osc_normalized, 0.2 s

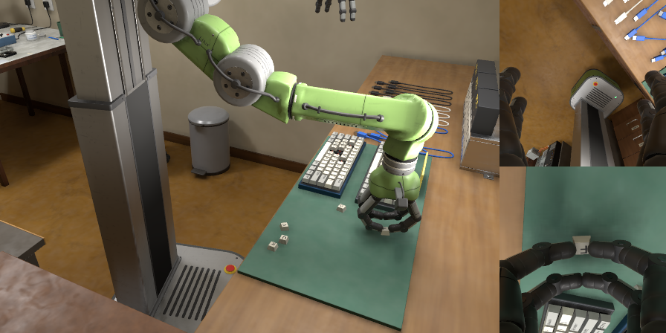R 574 -231 827, 0 5 -100, -100 -8 0, 10, tips 18 -13 130, 18 13 131, -18 5 130, -18 -7 130. L 425 475 1116, 0 0 -100, 56 -83 0, 126, tips 18 74 147, 18 -74 147, -18 -74 147, -18 74 147. Base. Camera 429 -938 1378, -17 84 -52, 98 20 0

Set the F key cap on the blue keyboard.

[-0.024, 0.131, 0.046, 0.006, 0.002, -0.216, 1.00, 0.000, 0.000, 0.000, 0.000, 0.000, 0.000, 0.000, 0.000, 0.000, 0.000, 0.000, 0.000, 0.000, 0.000, 0.000, 0.000, 0.000, 0.000, -1.00, 0.000, 0.000, 0.000, 0.000, 0.000, 0.000, 0.000, 0.000, 0.000, 0.000, 0.000, 0.000, 0.000, 0.000, 0.000]
